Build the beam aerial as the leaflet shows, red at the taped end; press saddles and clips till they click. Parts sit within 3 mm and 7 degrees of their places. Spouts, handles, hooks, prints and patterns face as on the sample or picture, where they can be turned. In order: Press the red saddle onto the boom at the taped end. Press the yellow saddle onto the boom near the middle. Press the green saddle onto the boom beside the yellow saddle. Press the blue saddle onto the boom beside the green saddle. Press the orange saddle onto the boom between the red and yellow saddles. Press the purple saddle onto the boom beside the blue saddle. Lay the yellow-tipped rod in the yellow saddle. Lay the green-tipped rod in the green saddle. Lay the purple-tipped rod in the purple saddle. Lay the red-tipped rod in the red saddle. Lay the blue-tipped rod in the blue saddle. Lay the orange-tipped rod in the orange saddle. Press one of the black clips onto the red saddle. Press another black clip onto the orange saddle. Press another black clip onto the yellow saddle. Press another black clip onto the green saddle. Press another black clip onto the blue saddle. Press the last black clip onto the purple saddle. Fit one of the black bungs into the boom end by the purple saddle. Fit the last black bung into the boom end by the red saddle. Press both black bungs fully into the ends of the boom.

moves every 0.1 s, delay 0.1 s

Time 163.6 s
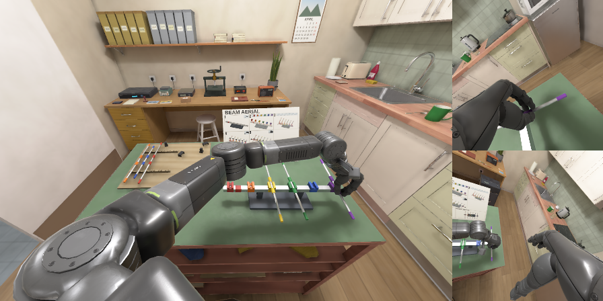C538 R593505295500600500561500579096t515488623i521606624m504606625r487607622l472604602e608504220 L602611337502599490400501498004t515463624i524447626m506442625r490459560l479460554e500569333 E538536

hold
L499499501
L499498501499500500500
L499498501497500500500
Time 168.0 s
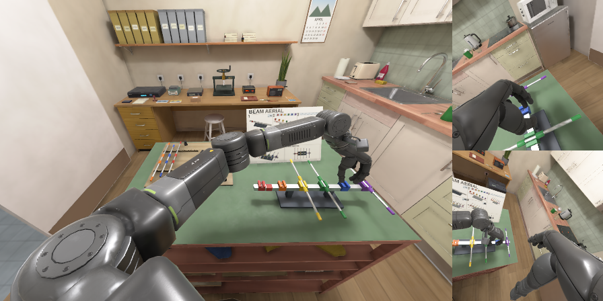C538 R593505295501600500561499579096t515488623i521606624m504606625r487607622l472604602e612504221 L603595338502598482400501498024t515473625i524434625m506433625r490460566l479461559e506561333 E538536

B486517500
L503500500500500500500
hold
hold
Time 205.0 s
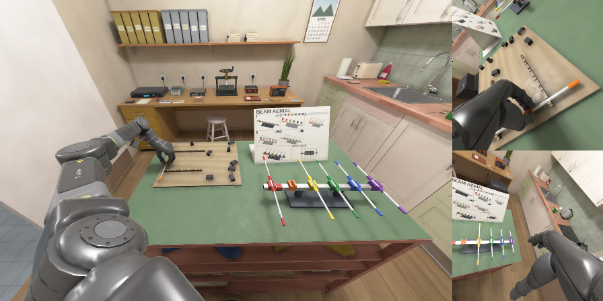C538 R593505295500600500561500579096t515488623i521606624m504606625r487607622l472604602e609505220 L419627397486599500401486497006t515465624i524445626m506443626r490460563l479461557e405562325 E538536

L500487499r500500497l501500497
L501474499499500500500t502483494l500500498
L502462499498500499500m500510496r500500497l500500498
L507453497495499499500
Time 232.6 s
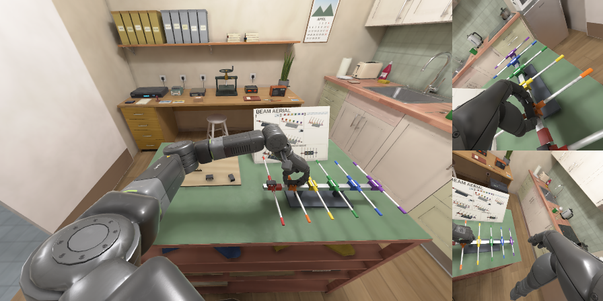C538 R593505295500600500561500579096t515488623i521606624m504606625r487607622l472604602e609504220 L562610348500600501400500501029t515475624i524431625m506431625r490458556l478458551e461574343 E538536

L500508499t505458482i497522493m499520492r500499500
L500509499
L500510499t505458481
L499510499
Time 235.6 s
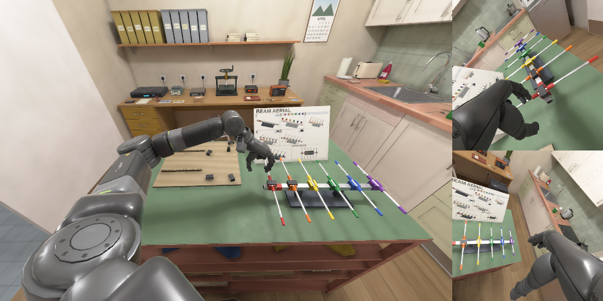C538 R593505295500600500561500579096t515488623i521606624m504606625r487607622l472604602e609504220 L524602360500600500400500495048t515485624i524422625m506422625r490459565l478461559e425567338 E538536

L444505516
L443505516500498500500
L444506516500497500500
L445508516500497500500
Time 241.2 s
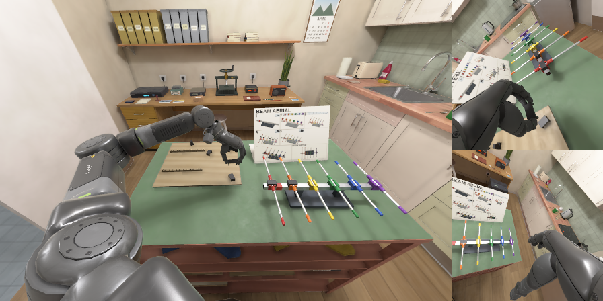C538 R593505295500600500561500579096t515488623i521606624m504606625r487607622l472604602e609504220 L510599366500600500400500491030t515476624i524431626m506431625r490458557l478458551e417563334 E538536

L560498484500502500500
L560498483500502500500
L559498483501502500500e551505515
L559498483501503500500e552504512
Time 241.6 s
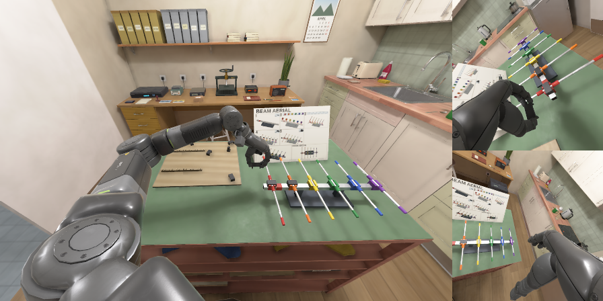C538 R593505295500600500561500579096t515488623i521606624m504606625r487607622l472604602e609504220 L537599359499600500400499495030t515476624i524431626m506431625r490458557l478458551e437568342 E538536

L560497483e555502509
L560498483500502499500e556502506
L560497484500502499500
L558500484500503500500
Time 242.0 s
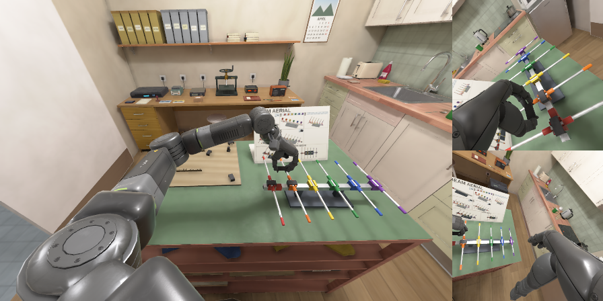C538 R593505295500600500561500579096t515488623i521606624m504606625r487607622l472604602e608504220 L560598354499600499400499498030t515476624i524431626m506431625r490458557l478458551e459568345 E538536

L556501485
L551504486501502499500
L541507488
L529509491501501499500
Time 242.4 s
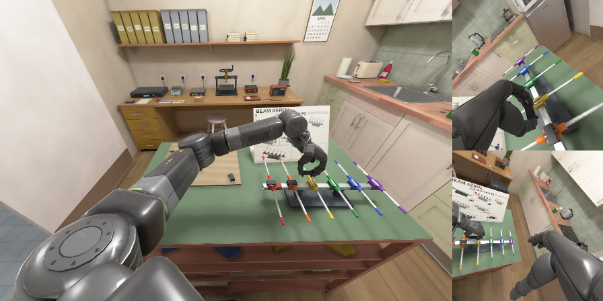C538 R593505295500600500561500579096t515488623i521606624m504606625r487607622l472604602e608504220 L579600349499600500400499501030t515476624i524431626m506431625r490458557l478458551e478568342 E538536

L516510495
L507509498
L502506499
hold
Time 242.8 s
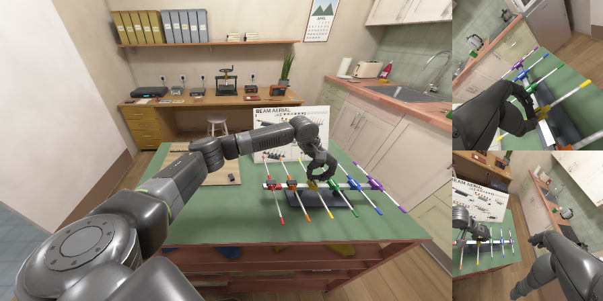C538 R593505295500600500561500579096t515488623i521606624m504606625r487607622l472604602e608504220 L583604348500600500400500501030t515476624i524431626m506431625r490458557l478458551e483569341 E538536

hold
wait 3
L498499500
hold
L498499500
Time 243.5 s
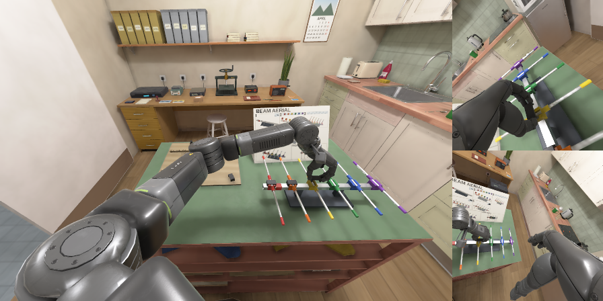C538 R593505295500600500561500579096t515488623i521606624m504606625r487607622l472604602e608504220 L582604348500600500400500501030t515476624i524431626m506431625r490458557l478458551e483570341 E538536

hold
hold
L499500499
L498505499
L498511499
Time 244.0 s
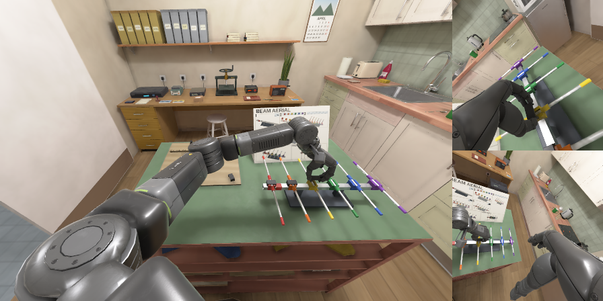C538 R593505295500600500561500579096t515488623i521606624m504606625r487607622l472604602e608504220 L582605348500600500400500501030t515476624i524431626m506431625r490458557l478458551e482570341 E538536

L498514499t503483496i499510497r500499499
L499512499
L499507499
L499503500
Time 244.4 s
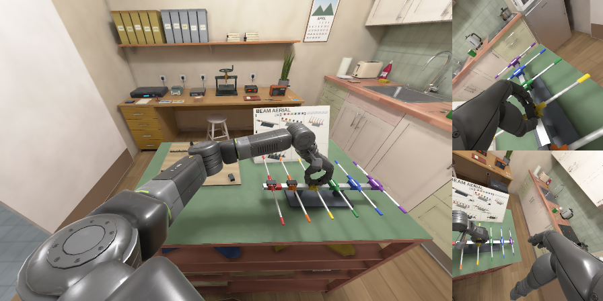C538 R593505295500600500561500579096t515488623i521606624m504606625r487607622l472604602e608504220 L582610348500600500400500501030t516476624i524432625m506431625r490457556l478458551e482573340 E538536

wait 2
L499501499t502472491i498515496m500512496r500500501
L499503499t504459482i497522492m499518492
L499505499t504459482i497523492m499519492e500499500
L499508499t505458482i497524492r500500499
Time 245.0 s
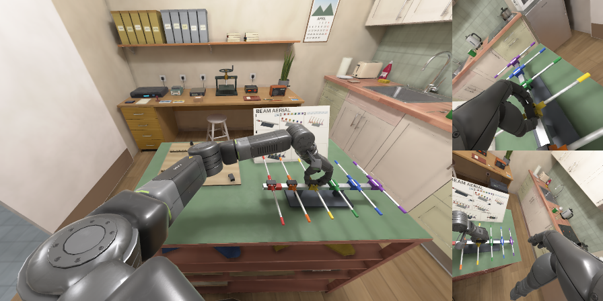C538 R593505295500600500561500579096t515488623i521606624m504606625r487607622l472604602e608504220 L582610348500600500400500501029t515475624i524432625m506431624r490457557l478458551e482573340 E538536

L499509500
L499510499t505458481
hold
hold
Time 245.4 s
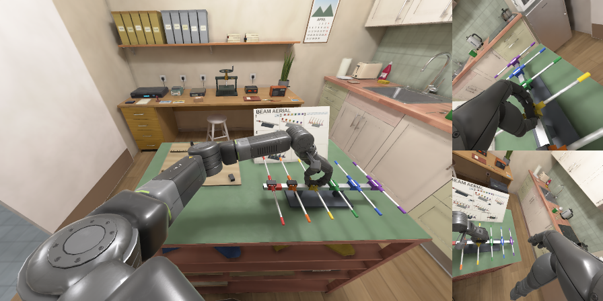C537 R593505295500600500561500579096t515488623i521606624m504606625r487607622l472604602e609504221 L583611349501600500400501501028t515476624i524432625m506432624r490457556l478458551e482573341 E538536

L499504500t504467488i498518495m499515495
L499499499t501488498i499506499m500505499
L499498499t500501500i500499500m501500500
Lt500501500m500499500
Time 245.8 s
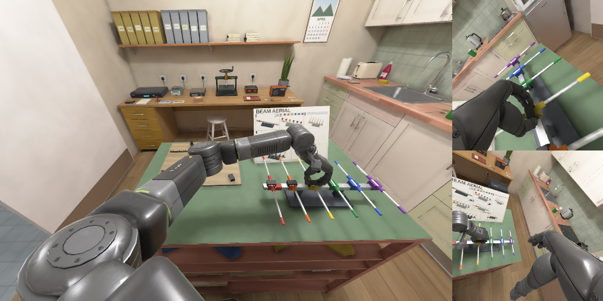C538 R593505295500600500561500579096t515488623i521606624m504606625r487607622l472604602e608504220 L582610348500600500400500501031t515477625i524431626m506431625r490457556l478458551e482572340 E538536

Lt500501500i500498500m500498500
Lt500501500i500498500m500498500
Lt500506500i500495500m500494500r500501501l500501501
Lt500508500i500491500m500491500r500503503l500500503
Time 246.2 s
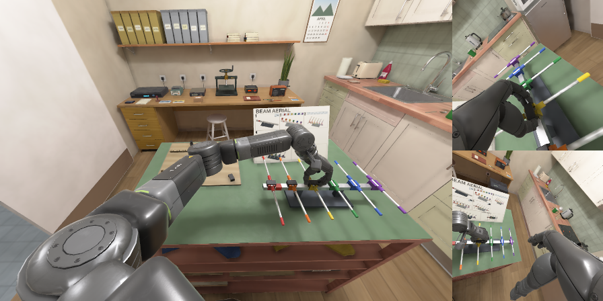C538 R593505295500600500561500579096t515488623i521606624m504606625r487607622l472604602e608504220 L582610348500600500400500501037t515480625i524428626m506427625r490458556l478458551e482572340 E538536

Lt500506500i500493500m500493500r500502506l501502505
Lt500502500i500497500m500498500r500500505l500501503
Lr500500503l501502504
Lr500500502
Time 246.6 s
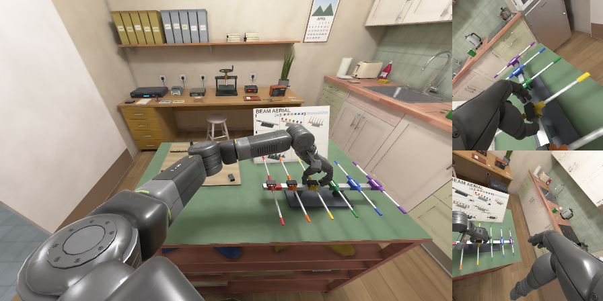C538 R593505295500600500561500579096t515488623i521606624m504606625r487607622l472604602e608504220 L582610348500600500400500501049t515485625i524421626m506421625r490460562l478461557e481572340 E538536

L499496500r500500502l501501503
L498489501r500500502
L493481504500499500500r500500502
L484475509500496500500r500500502
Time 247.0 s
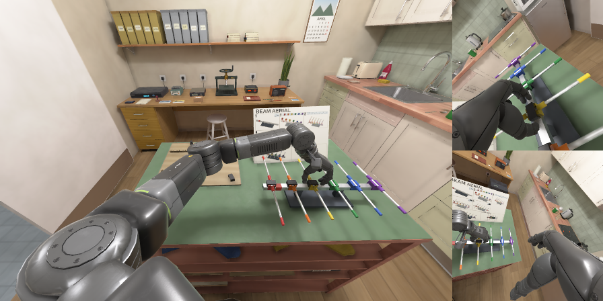C538 R593505295500600500561500579096t515488623i521606624m504606625r487607622l472604602e608504220 L581607349500600500400500501049t515485625i524422626m506422625r490460565l479461559e481571341 E538536

L473475517500492500500
L462480524500488500500
L455489529500485500500
L451497532500484500500e456496507
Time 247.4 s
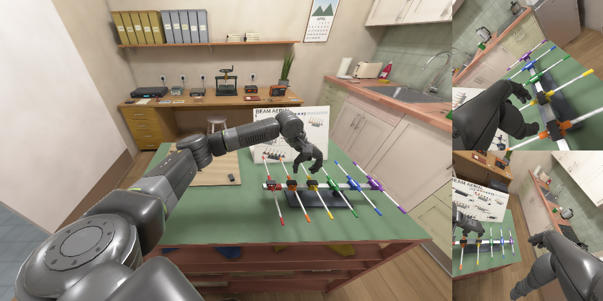C538 R593505295500600500561500579096t515488623i521606624m504606625r487607622l472604602e608504220 L566599359500600500401500483049t515485625i524422626m506422625r490460566l479461559e469568344 E538536

L451501532500484500500
L451502532500485500500
L452503531500485500500
L451503532500485500500
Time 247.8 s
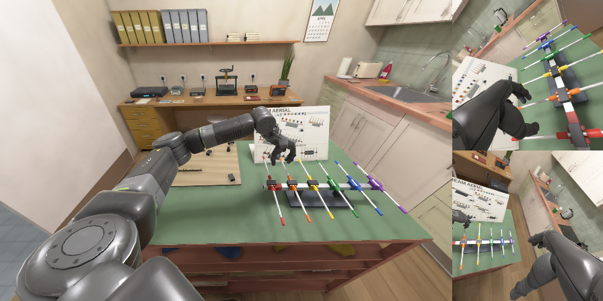C538 R593505295500600500561500579096t515488623i521606624m504606625r487607622l472604602e608504220 L549600370500600500406500465049t515485625i524422626m506422625r490460566l479461559e451567345 E538536

L451503531500485501500
L452503531500484501500
L452503531500484500500e468494494
L452503531500485500500
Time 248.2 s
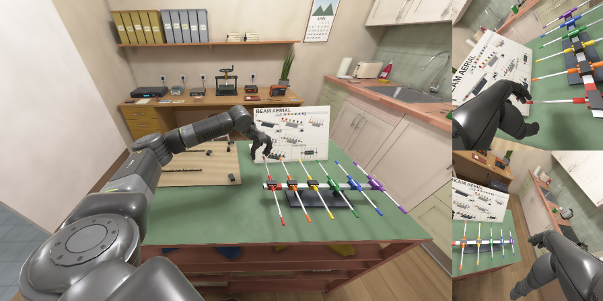C538 R593505295500600500561500579096t515488623i521606624m504606625r487607622l472604602e609504220 L527602384500600500417500444049t515485625i524422626m506422625r490460566l479461559e437567342 E538536

L452503531500485500500
L452503531500484500500
L452503531500484500500
L452502531500485500500
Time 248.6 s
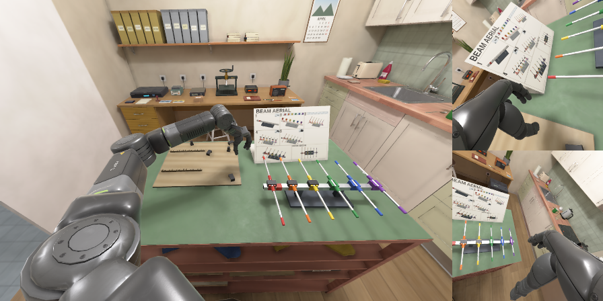C538 R593505295500600500561500579096t515488623i521606624m504606625r487607622l472604602e609504220 L508604397500600500431500428049t515485625i524422626m506422625r490460566l479461559e426565339 E538536

L452503531500485501500
L452502531500484501500
L453504530501484500500
L452505531501484500500e487494494
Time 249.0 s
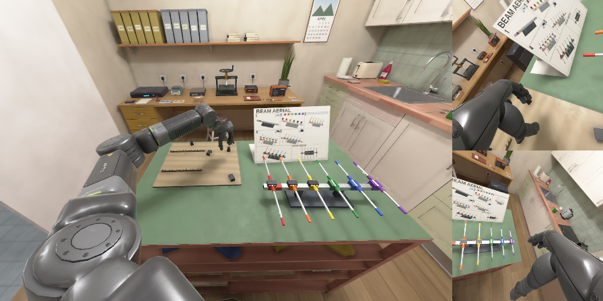C538 R593505295500600500561500579096t515488623i521606624m504606625r487607622l472604602e609504220 L489606410500600500448500415049t515485625i524422626m506422625r490460566l479461559e420564336 E538536

L455509529501485500500
L460514526500486500500
L467519521500488501500
L477520515500491501500
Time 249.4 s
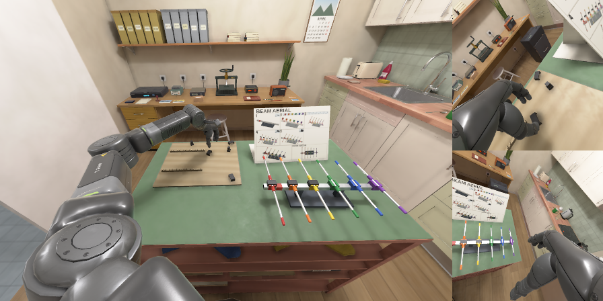C538 R593505295500600500561500579096t515488623i521606624m504606625r487607622l472604602e609504220 L475611419500600499463500407049t515485625i524422626m506422625r490460566l479461559e418564335 E538536

L487518508501494500500
L494514502501497500500
L497509500
L500504499
